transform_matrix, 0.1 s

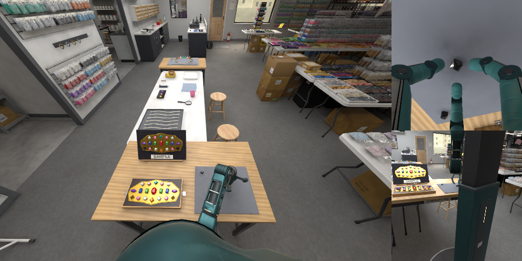R 364 -306 39, 0 0 -100, -33 94 0, 43, tips 0 -30 152, 26 15 153, -26 15 153. Base. Head -19 45. Camera 107 -26 833, 67 -24 -71, -33 -94 0
matrix: -0.945 -0.328 0.003 0.364 -0.328 0.945 0.003 -0.306 -0.004 0.002 -1.000 0.039; gripper: 0.043; thumb: 0.000 -0.030 0.152; index: 0.026 0.015 0.153; middle: -0.026 0.015 0.153
base: 0.000 0.000 0.000
head: -0.339 0.786

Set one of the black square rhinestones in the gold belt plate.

matrix: -0.945 -0.328 0.004 0.364 -0.328 0.945 0.002 -0.307 -0.005 0.001 -1.000 0.025; gripper: 0.034; thumb: 0.000 -0.024 0.152; index: 0.020 0.012 0.153; middle: -0.021 0.012 0.153
